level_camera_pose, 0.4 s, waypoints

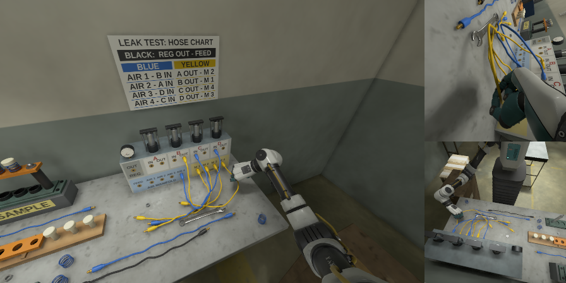R 125 605 548, -17 86 48, -94 0 -33, 0, tips 17 41 107, 19 51 108, 7 45 64, -10 42 57, -22 41 52. Base. Head -22 33. Camera 1500, 0 56 83, 100 0 0
R531651387483586548406500467000t500500500i500500500m500500500r500500500l500500500 B500500500 E500500

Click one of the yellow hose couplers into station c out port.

R535643375494593537401499484000t501506497i501494496r500500501l501499501
